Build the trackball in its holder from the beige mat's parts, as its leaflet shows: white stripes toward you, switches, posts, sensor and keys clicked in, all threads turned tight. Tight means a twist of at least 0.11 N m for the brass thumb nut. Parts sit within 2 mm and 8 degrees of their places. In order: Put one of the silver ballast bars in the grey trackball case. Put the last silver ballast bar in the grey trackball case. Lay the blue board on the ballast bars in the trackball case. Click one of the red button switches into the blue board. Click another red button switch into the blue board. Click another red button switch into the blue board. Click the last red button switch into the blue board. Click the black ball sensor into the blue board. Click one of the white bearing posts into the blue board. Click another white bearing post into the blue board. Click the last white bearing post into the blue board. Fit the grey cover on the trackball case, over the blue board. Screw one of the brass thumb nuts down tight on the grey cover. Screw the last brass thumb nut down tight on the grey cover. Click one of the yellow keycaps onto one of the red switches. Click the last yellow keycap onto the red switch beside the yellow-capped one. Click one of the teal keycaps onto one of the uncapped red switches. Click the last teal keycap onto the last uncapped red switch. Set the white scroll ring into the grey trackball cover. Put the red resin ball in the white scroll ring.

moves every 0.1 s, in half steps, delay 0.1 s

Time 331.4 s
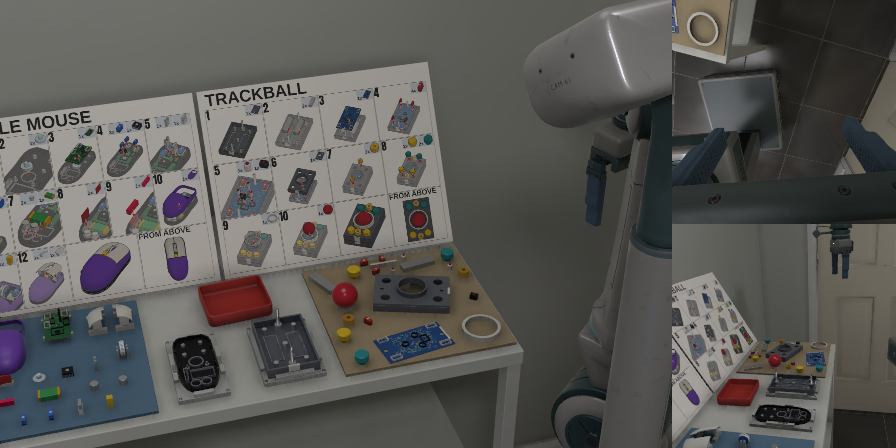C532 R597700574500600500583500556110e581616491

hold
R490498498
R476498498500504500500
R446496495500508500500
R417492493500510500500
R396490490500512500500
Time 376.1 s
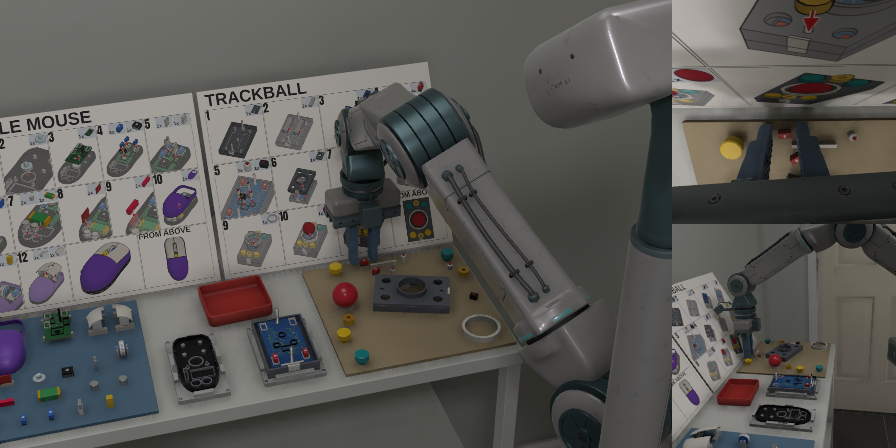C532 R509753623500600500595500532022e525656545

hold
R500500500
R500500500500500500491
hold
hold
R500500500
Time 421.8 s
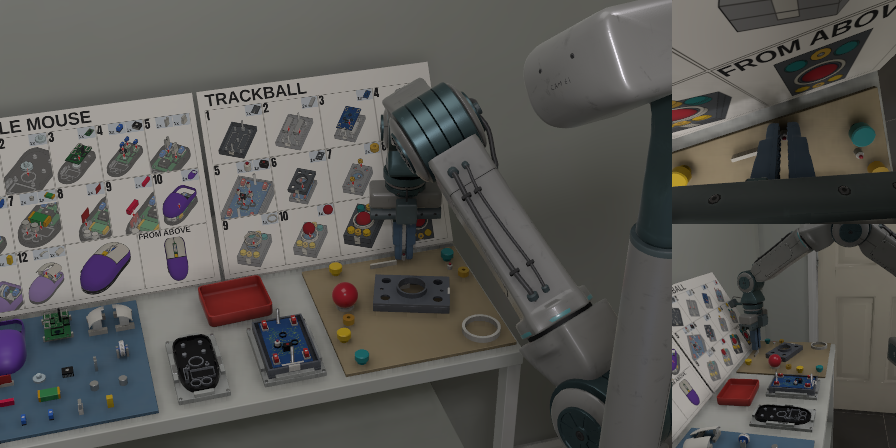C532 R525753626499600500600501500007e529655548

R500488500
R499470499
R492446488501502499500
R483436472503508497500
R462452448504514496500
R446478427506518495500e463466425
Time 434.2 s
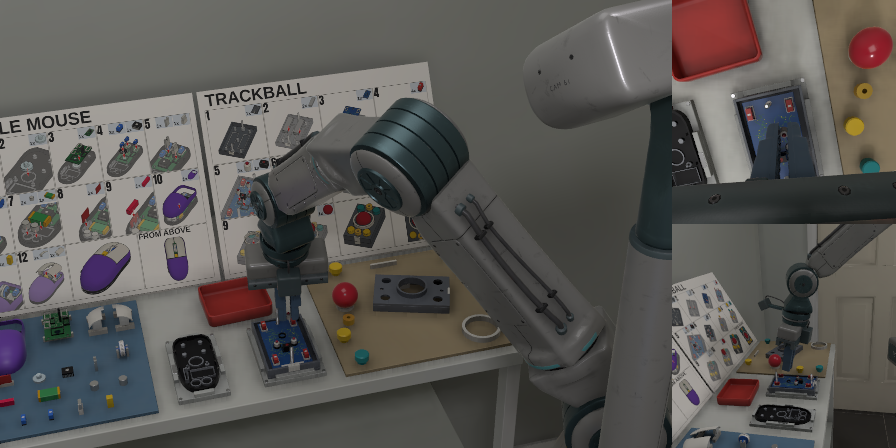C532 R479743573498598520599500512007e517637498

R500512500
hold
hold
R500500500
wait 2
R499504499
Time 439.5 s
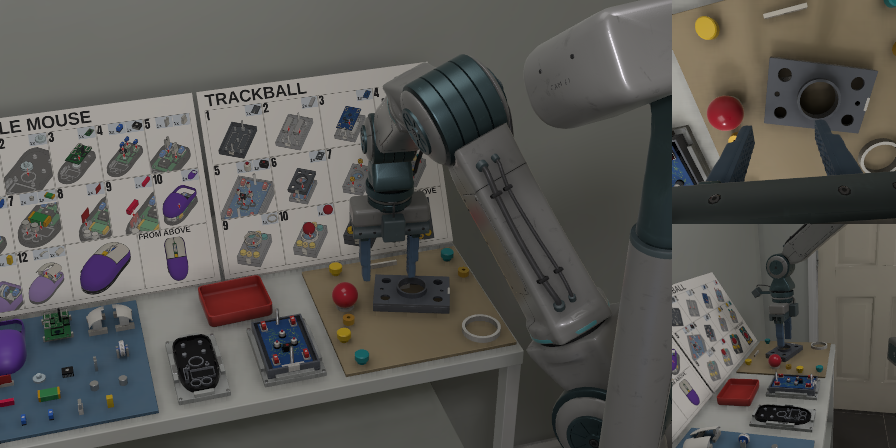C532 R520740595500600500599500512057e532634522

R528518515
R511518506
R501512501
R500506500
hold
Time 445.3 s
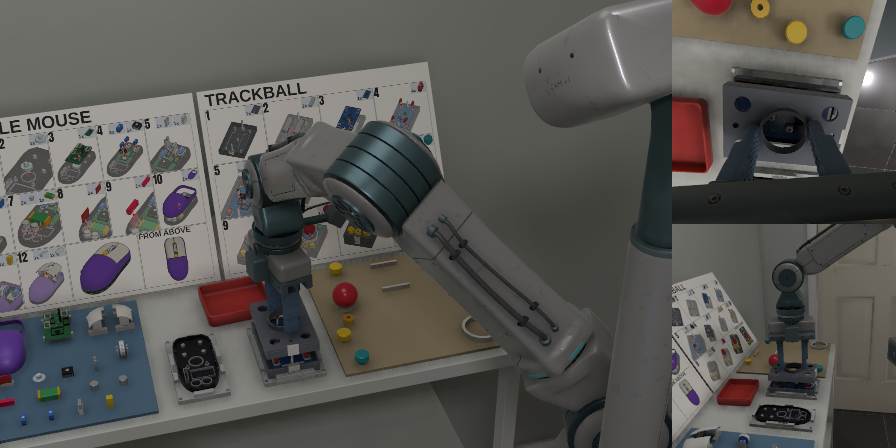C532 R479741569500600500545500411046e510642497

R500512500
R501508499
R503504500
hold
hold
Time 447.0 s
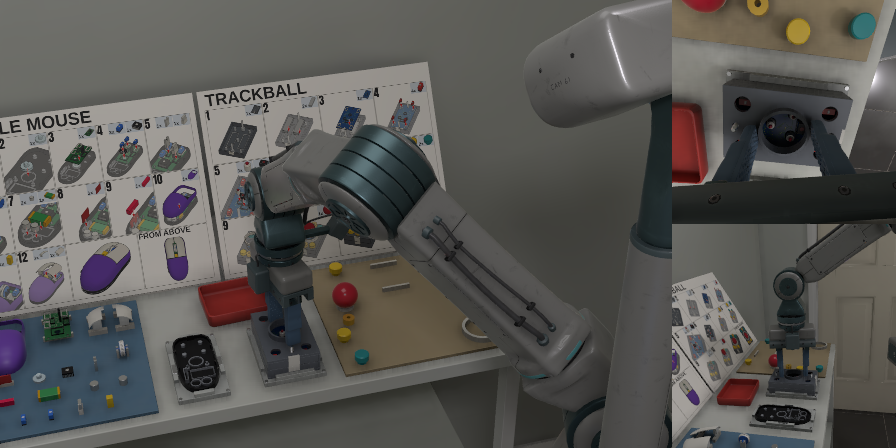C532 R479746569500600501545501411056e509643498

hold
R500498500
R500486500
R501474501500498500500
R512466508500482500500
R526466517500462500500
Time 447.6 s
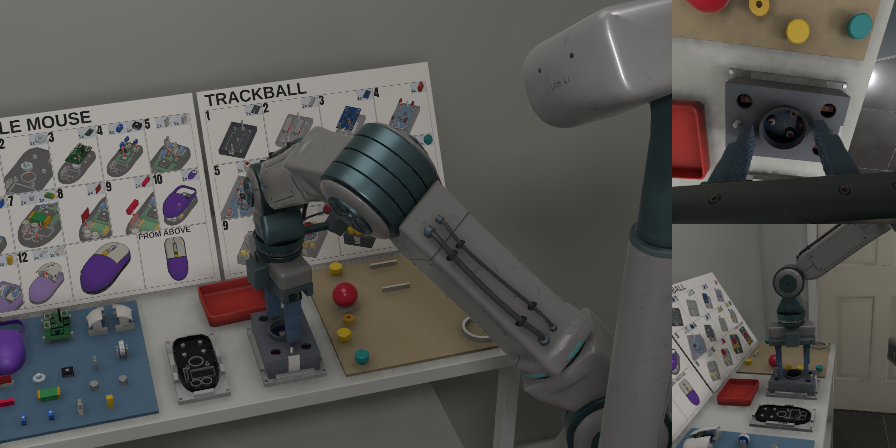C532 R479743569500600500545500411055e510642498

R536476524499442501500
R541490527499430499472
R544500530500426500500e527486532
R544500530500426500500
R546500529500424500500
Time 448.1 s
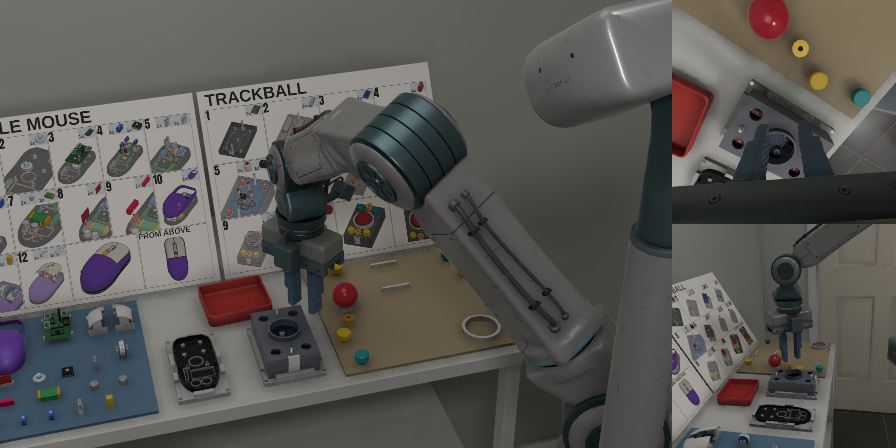C532 R488738575500600500583500444027e518637504

R545500531500424500500
R544500530500428500500
R540500528500432500500
R532506522500444500500
R525514515500460500500
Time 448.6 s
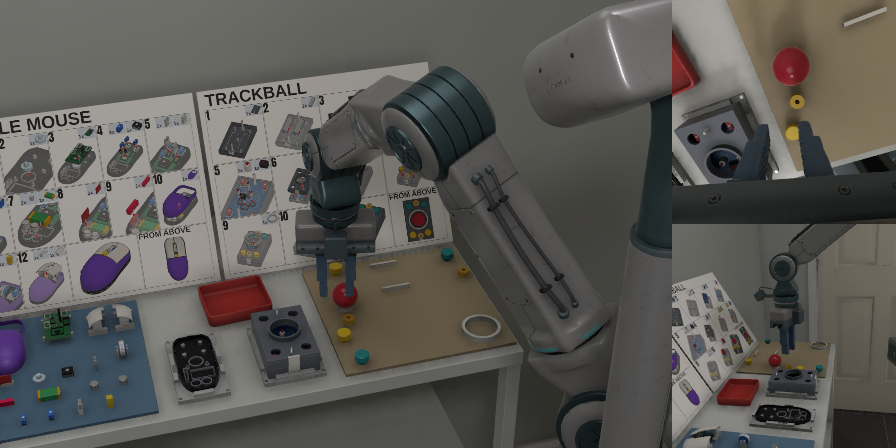C532 R499738582500600500600500506027e526633512

R512520508500478500500
R506518503
R500512500
hold
hold
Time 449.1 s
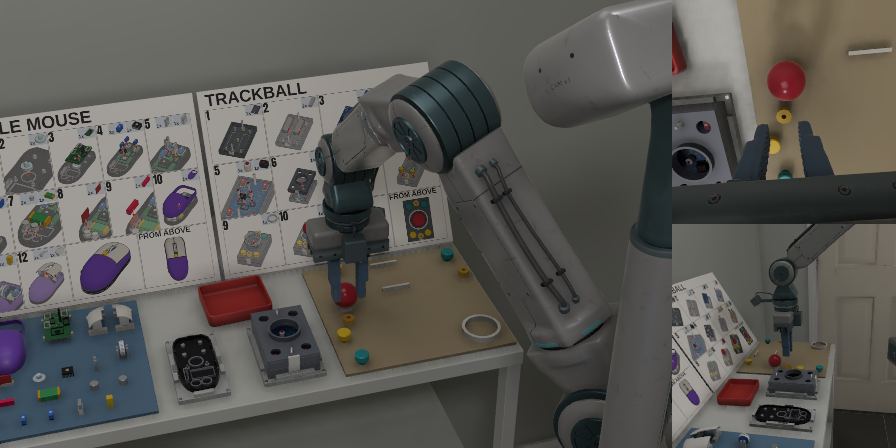C532 R502742584500600500597500525027e528634516

hold
R501506501500492500500
R501512501500484500500
R500522500500482500500
R500528500500484500500
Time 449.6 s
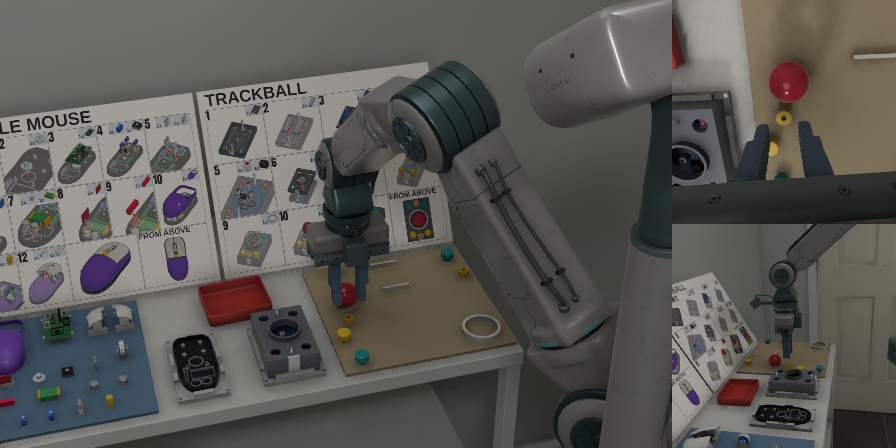C532 R502744584500600500595500532027e528634517

R500534500
R500536500
R500530500
R499520499
R500510500
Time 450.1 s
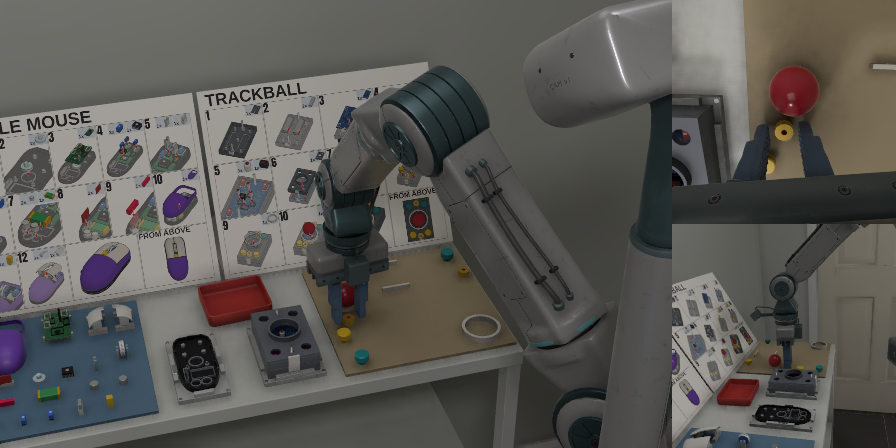C532 R502752584500600500593500537027e525637520

hold
hold
hold
R501500499500500500473
hold
R500500500
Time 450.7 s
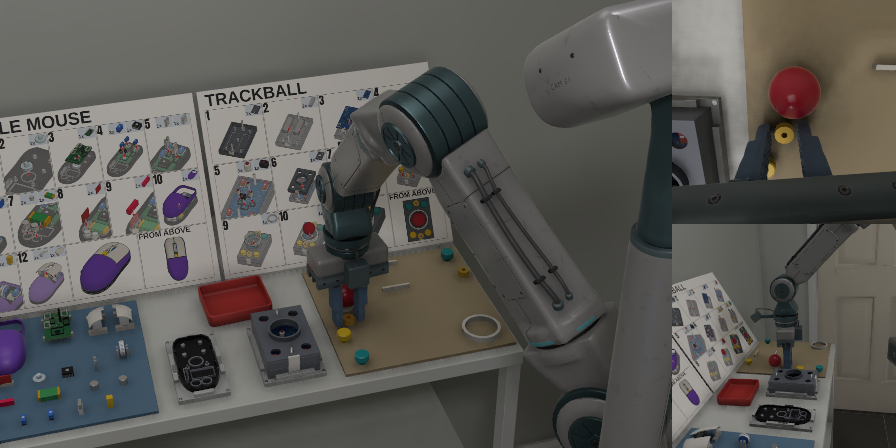C532 R502753584500600500593500537017e525638521

hold
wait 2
R500486500
R500468500500498500500e506488483
R500438500500496500500
R497420497500488500500
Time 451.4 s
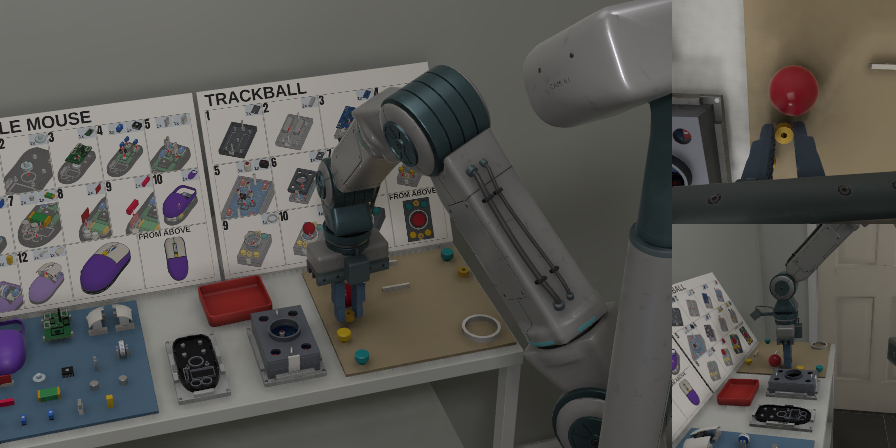C532 R502750584500600500593500537017e526637519

R493432490500464500500
R485460481500436500500
R481484477500418500500
R481494477500412500500
R484500477500412500500
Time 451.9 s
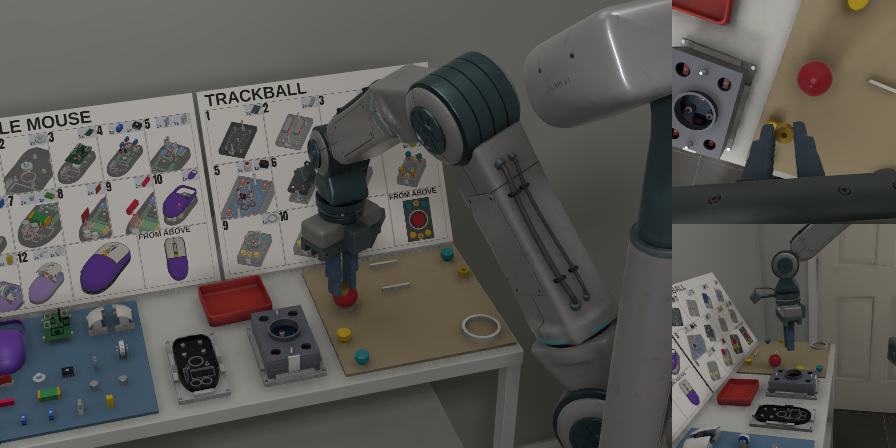C532 R500737581500600500571500571017e533630514

R483500475500412500500
R483500475500412500500
R483500475500412500500e509496498
R481500477500412500500e506496497
R480498475499412501500
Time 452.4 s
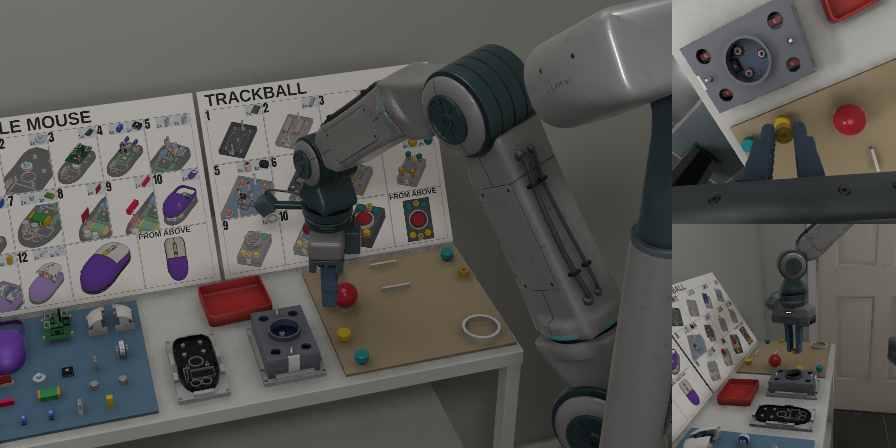C532 R495737575500600500499500600017e537629515

R483498475499412501500
R483500475500412500500
R483500475500412500500
R481500477500412500500
R481500477500412500500
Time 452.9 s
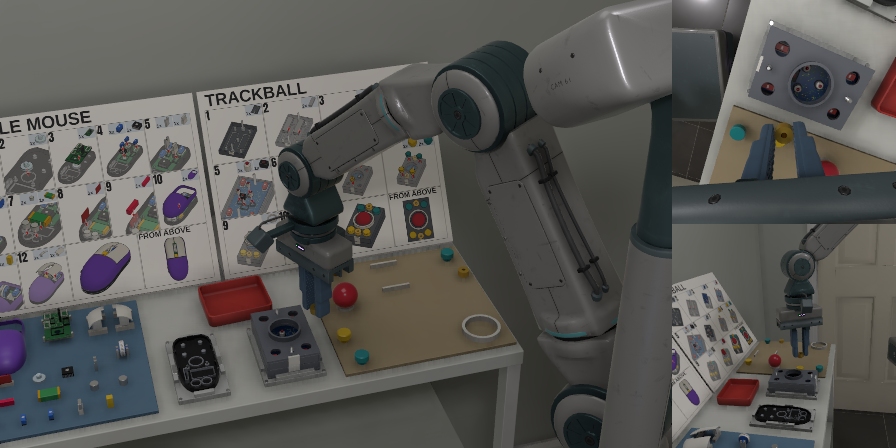C532 R490737568500600500428500570017e539628515

R480500475501412501500
R483500475499412501500
R483500475499412501500
R484500477500414500500e501500501
R482500478500418500500
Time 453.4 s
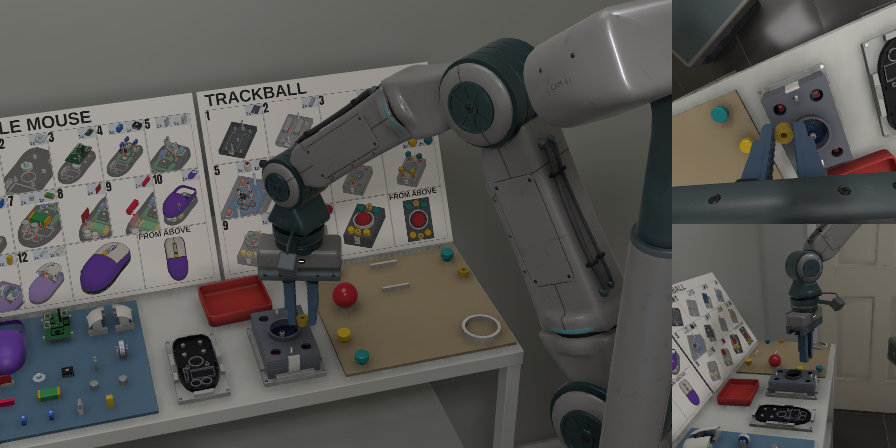C532 R485737562500600500400500498017e541627517

R484500480500430500500
R489504485500446500500
R495510491499468501500
R499514496499486501500
R500512500500496500500
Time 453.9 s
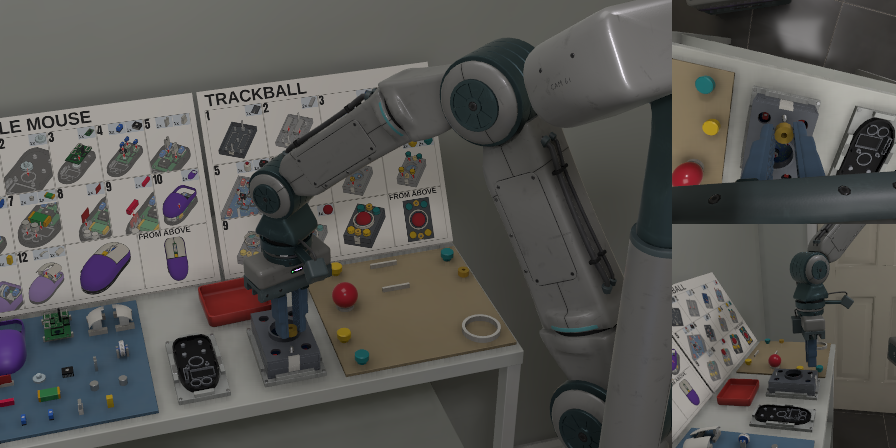C532 R482738558500600500416500445017e541628518

hold
hold
hold
R500508500
R500516500
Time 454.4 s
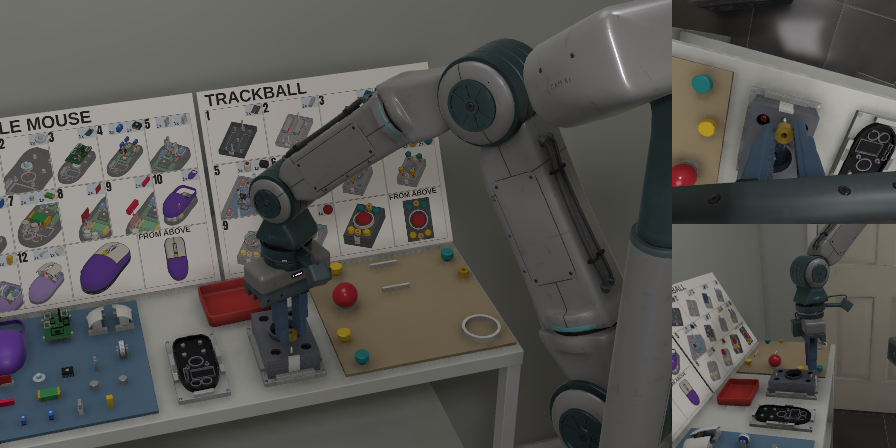C532 R482739558500600500417500444017e541628519

R500518500
R500514500
hold
hold
hold
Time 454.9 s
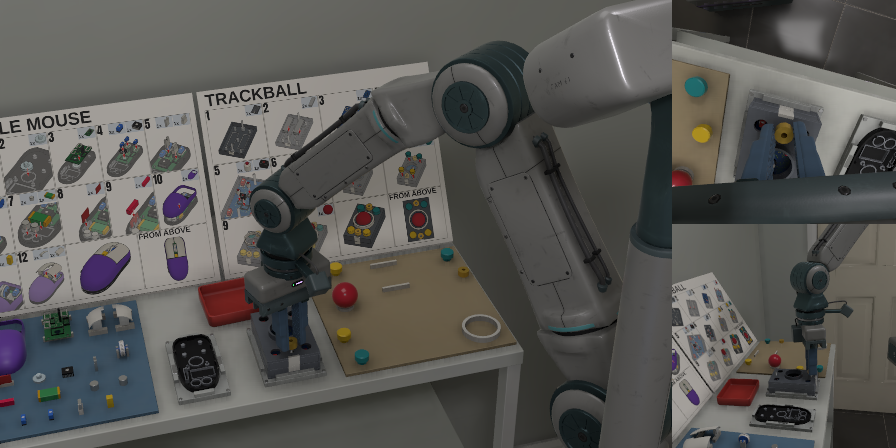C532 R482743558500600500417500444017e540629520

R500500500500506500500
R500502500500538500500
R500502500500574500500
R500502500500592500500
R500502500500596500500
R500504500500596500500
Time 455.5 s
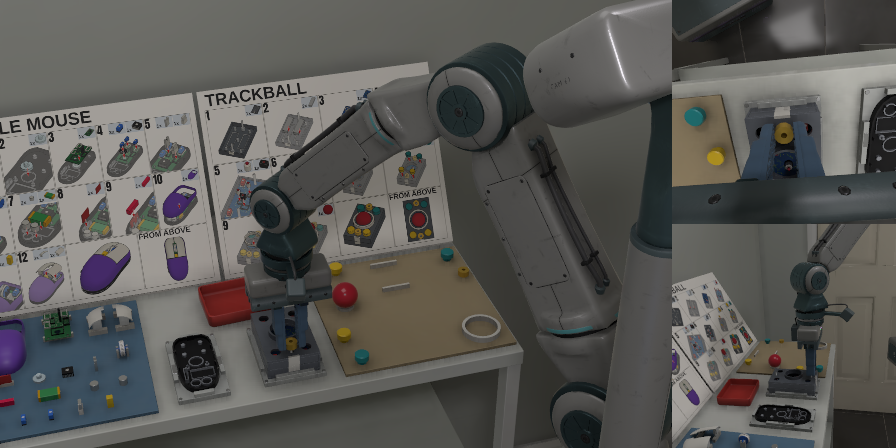C532 R482743558500600500401500484017e538629518

R500504500500596500500
R500504500500596500500
R500504500500596500500
R500504500499598499500
R500504500499598499500
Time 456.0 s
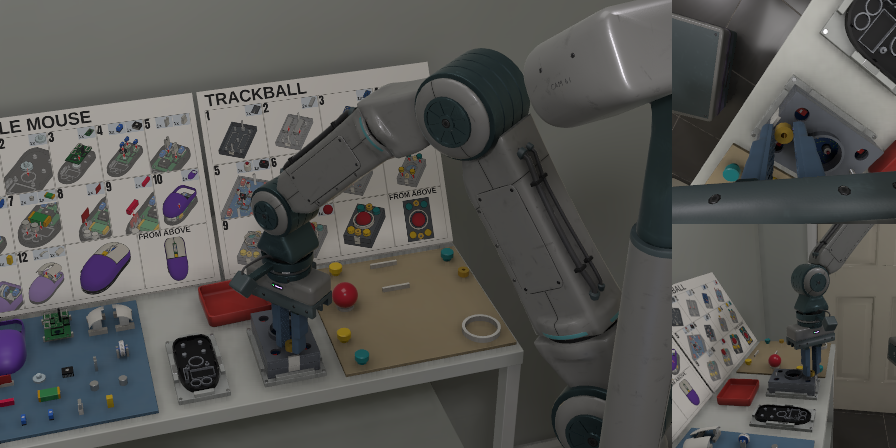C532 R482744558499600500423499564017e534629514

R500504500499596499500
R501504499500596500500
R501504499500596500500
R501504499499596499500
R501504499499596499500
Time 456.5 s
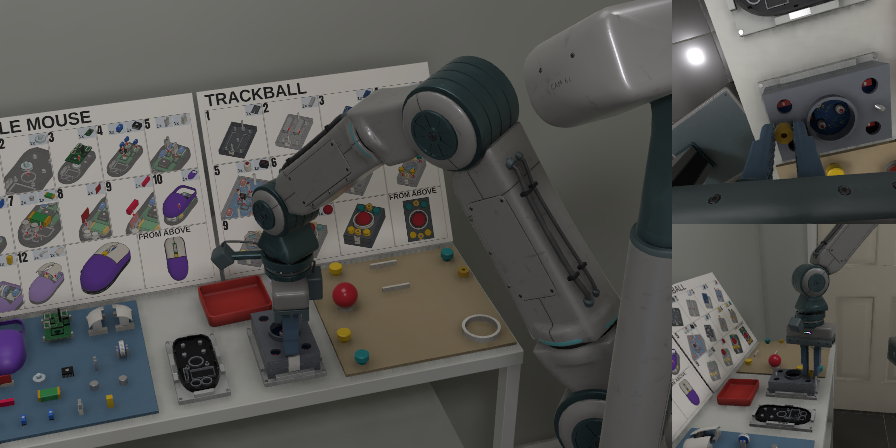C532 R482744558499600500500500600017e531630509

R501504499499596499500
R501502499499596499500
R501502499499598499500
R500504500500598500500
R500504500500596500500
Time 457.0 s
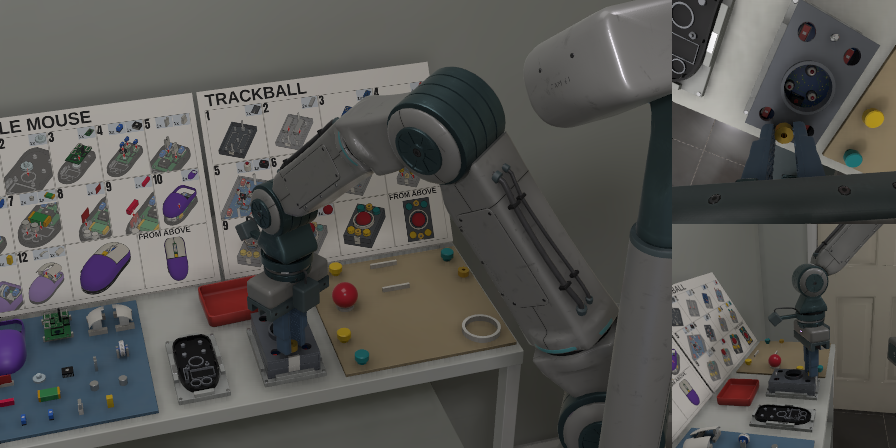C532 R482744558500600500576500565017e527631505

R500502500499596499500
R500502500499596499500
R500502500500596500500
R500502500501596499500
R500504500500596500500
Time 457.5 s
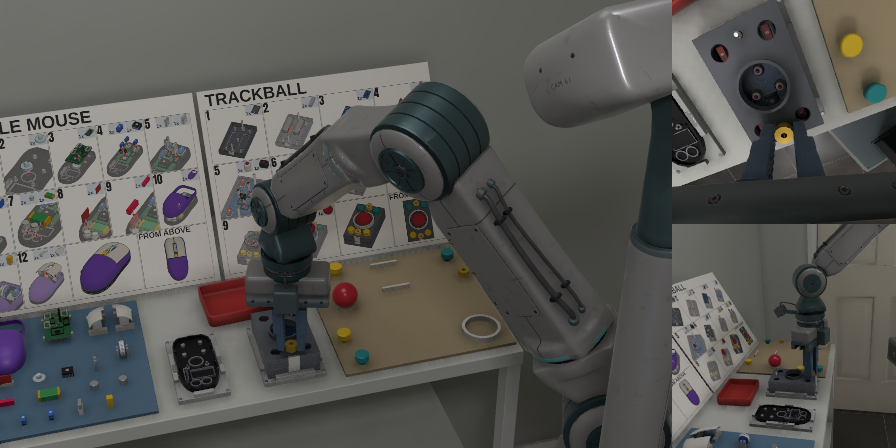C532 R482744558500600500599500485017e522633499

R500504500500596500500
R500502500500598500500
R500502500500598500500
R500504500500596500500
R500504500499596499500
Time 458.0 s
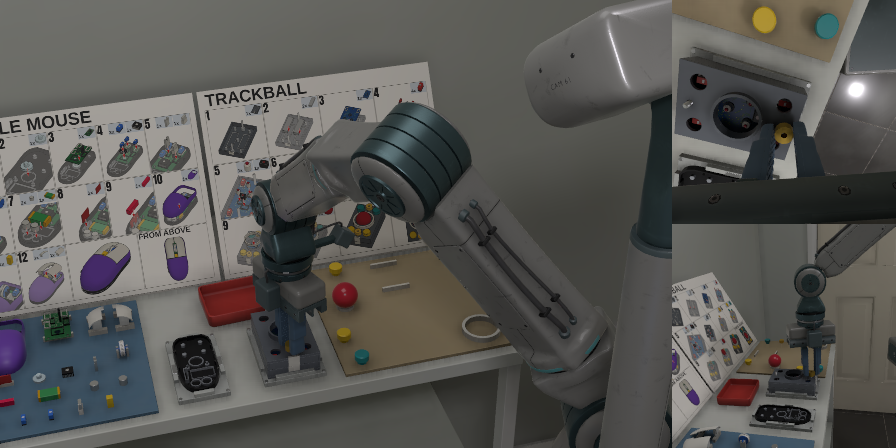C532 R482744558500600500552500415017e517636494

R500502500500596497500
R500502500501596499500
R500502500500596500500
R500502500500596500500
R500502500500596500500
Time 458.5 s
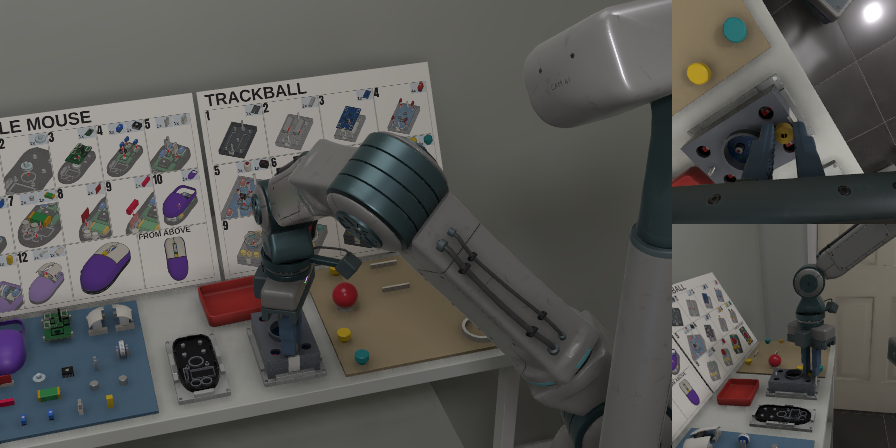C532 R482744558500600500469500405017e511640487

R500504500500598500500
R500504500500586500500
R500504500500550497500
hold
R500504500500502500500
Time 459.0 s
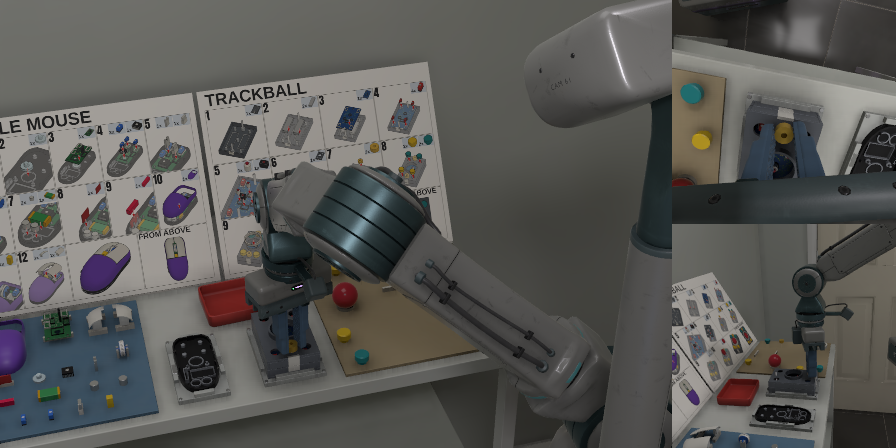C532 R482744558500600500413500450017e505646482

hold
hold
R500502500500450500510
R500500500500402500507
R501498501500378500500
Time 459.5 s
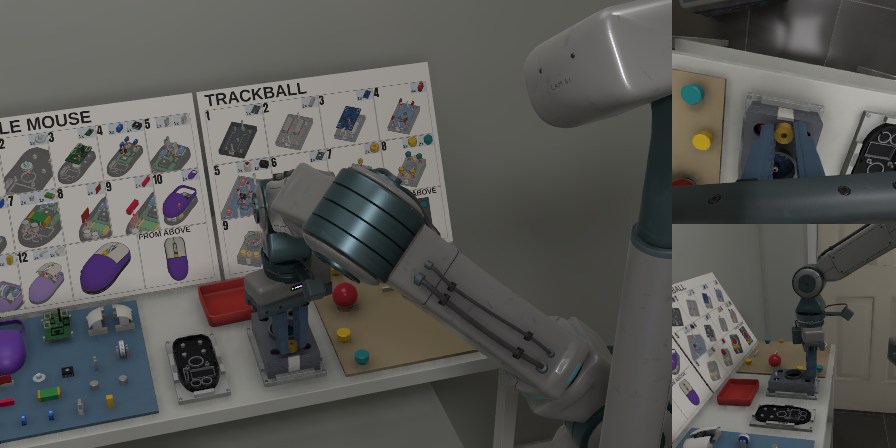C532 R482744557500600500418500442027e506645483

R500496500500378500500e531470531
R500498500500378500500
R500500500500378500500
R503500500499378501500
R500498500499378501500
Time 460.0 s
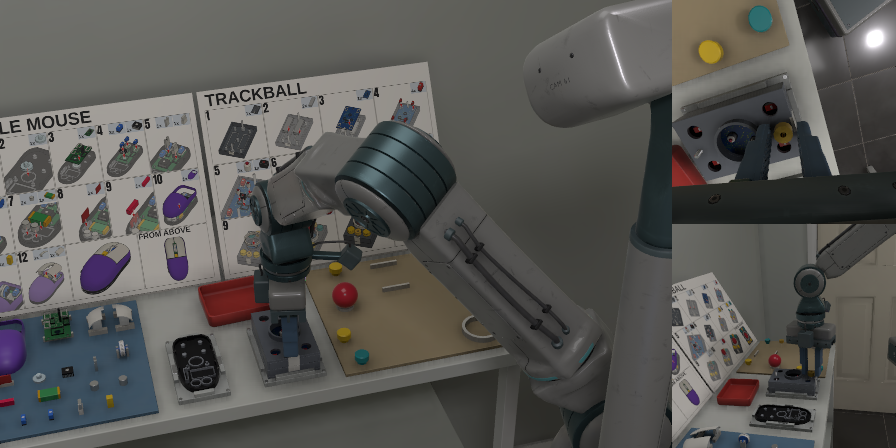C532 R482744558500600500513500401024e514637491

R500498500500378500500
R500500500500378500500
R500500500500380500500e523490525
R500500500500380500500
R500500500500378500500
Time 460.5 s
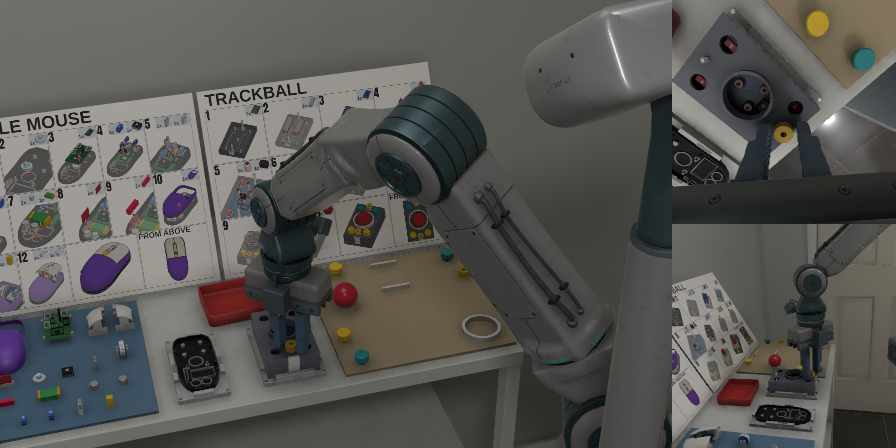C532 R482744558500600500594500466024e522633499

R501500501500378500500
R501500501500378500500
R500498500500378500500
R500500500500380500500
R500500500500380500500
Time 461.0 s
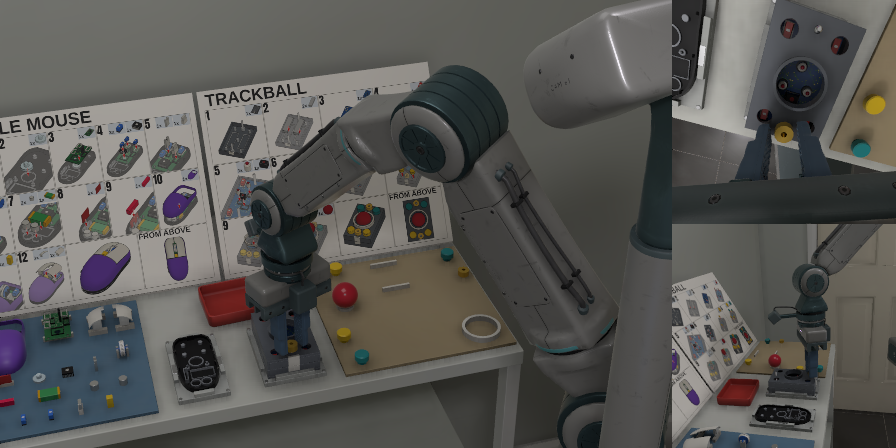C532 R482744558500600501574500568024e529630506

R500500500499378499500e515496522
R500498500499378499500
R500500500500378500500
R500500500499378501500
R501500499499380501500
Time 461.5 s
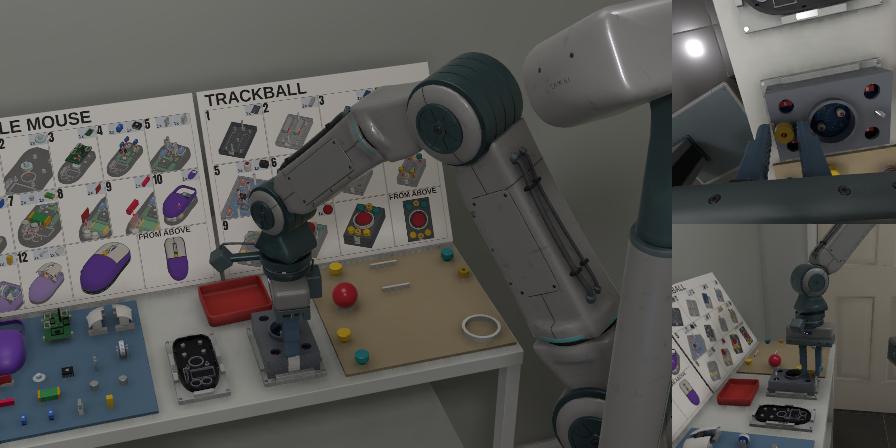C532 R482744558500600500474500597024e533629513

R500500500500380500500
R500500500500378500500
R500500500500378500500e515502519
R501500501500378500500
R500500500500378500500
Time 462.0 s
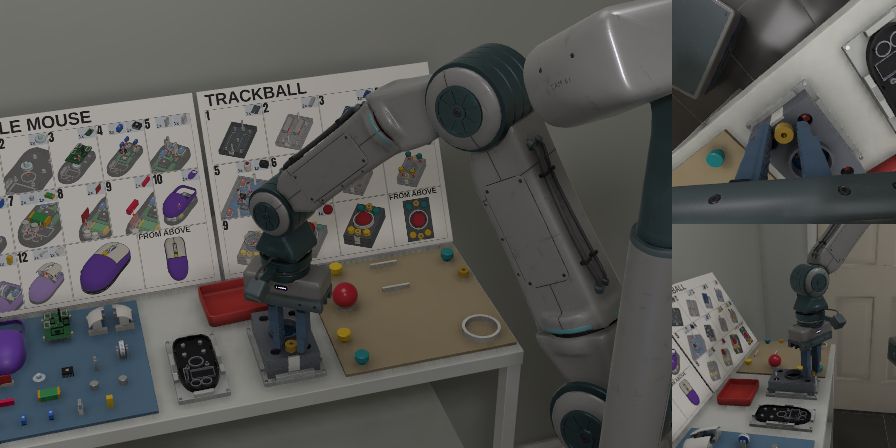C532 R482744558500600500403500522024e538630519

R500500500499378501500
R500500500499384501500
R500500500500404500500
R500500500500424500500e522506529
R500500500500436500500e531512545
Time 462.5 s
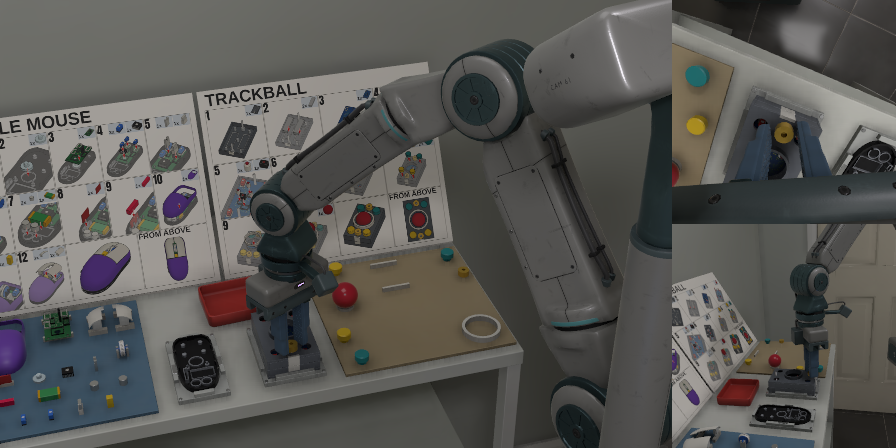C532 R482744558500600500430500428024e543631525

R503500500499444501500e543520561
R501500501499466501500e534516548
R501500501500488500500
R499500499500498500500
R499500499
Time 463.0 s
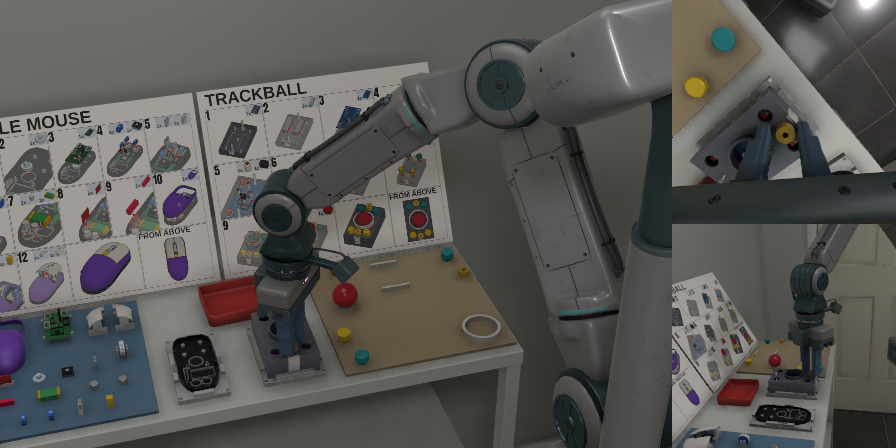C532 R482744558500600500463500407024e550634536

hold
R500500500500508500476e503502503
R500500500500548500500e501502501
R501500501500594500500
R500500500500618500500
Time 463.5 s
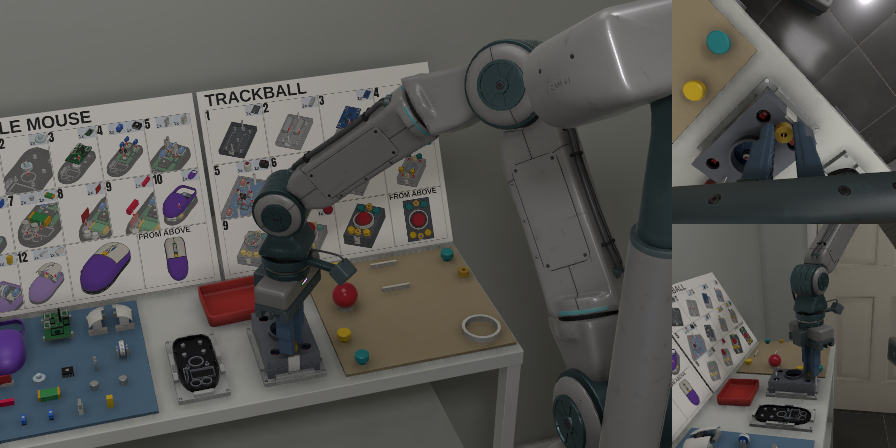C532 R482744558500600500452500413016e550634536

R500500500501622499500
R500500500501622499500
R500500500500622500500
R500500500500620500500
R500500500500620500500
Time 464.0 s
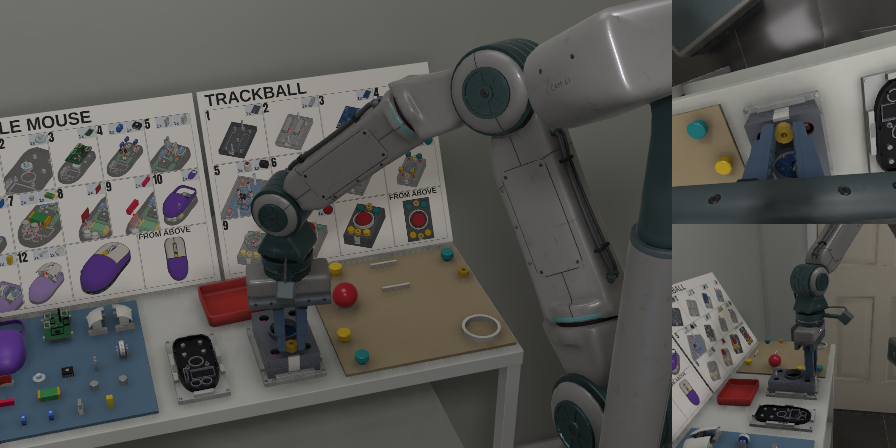C532 R482744558500600500400500501016e545631528

R500500500501622499500
R500500500501622499500
R500500500500622500500
R500500500500622500500
R500500500500622500500
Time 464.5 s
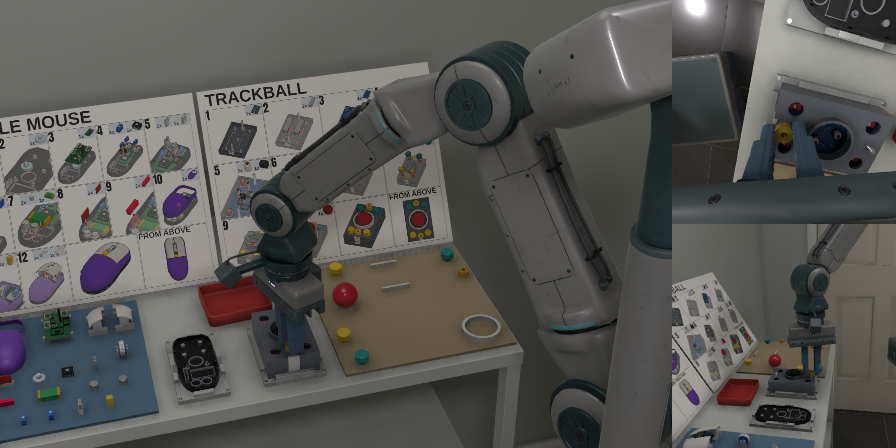C532 R482744558500600500454500589016e540630521

R501500499500622500500
R501500499500622500500
R501500499500620500500
R500500500499620499500
R500500500499622499500
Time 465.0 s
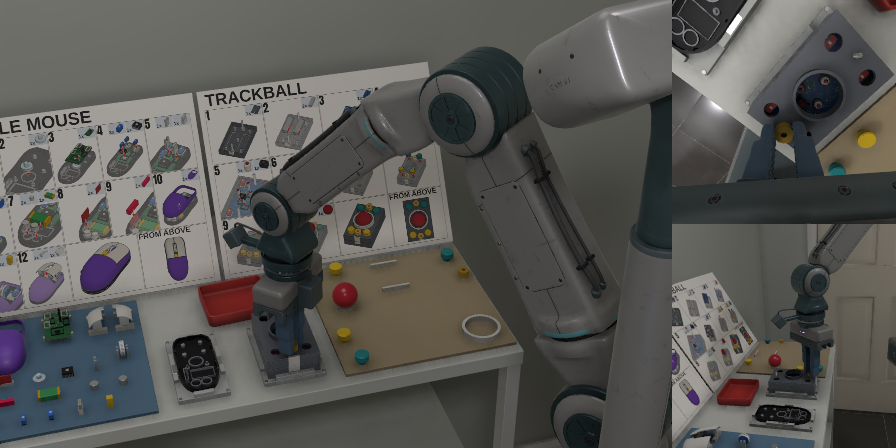C532 R482744558500600500557500582016e535629515

R500500500500622500500
R500500500500622500500
R500500500500622500500
R500500500500622500500
R500500500501622499500
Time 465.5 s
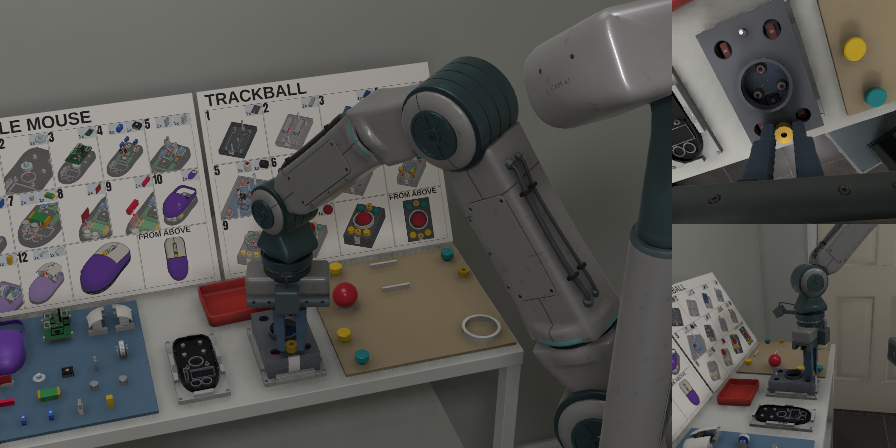C532 R482744558500600500599500487016e531630510

R500500500501622499500
R500500500500622500500
R500500500500620500500
R500500500500620500500
R500502500501622499500e466514463
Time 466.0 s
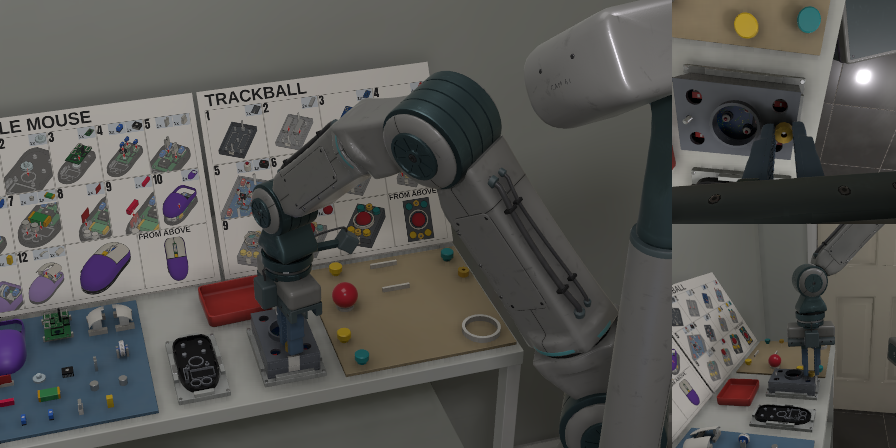C532 R482744558500600500535500406016e525631503

R500502500501622499500
R500500500500622500500e463520460
R500502500500622500500
R500502500499614499500e450536449
R500502500500572500500
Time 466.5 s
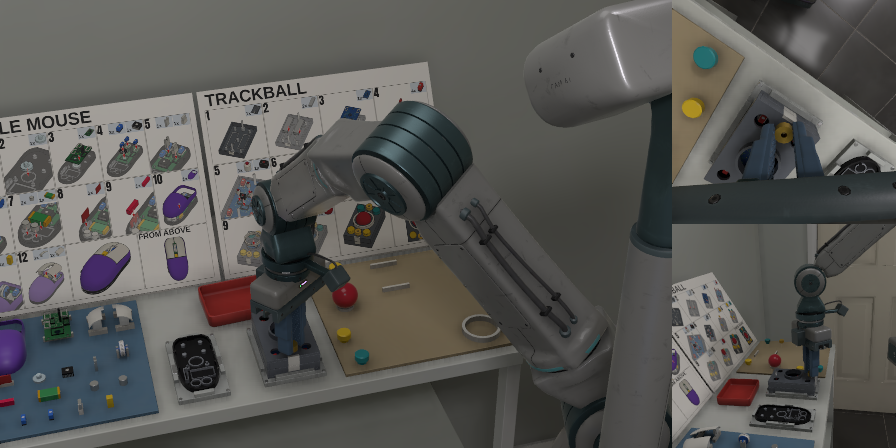C532 R482744558500600500433500426016e517636494

R499500499501528499500
hold
hold
R500500500500450500510e494504497
R500500500500402500508
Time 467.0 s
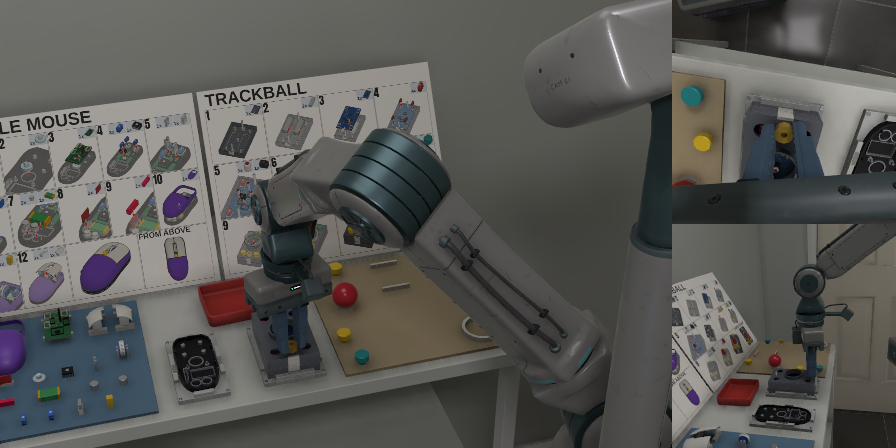C532 R482744558500600500412500452016e512639488

R500500500500380500500
R501498501500380500500
R501498501500378500500
R500500500500378500500
R501500501499378501500
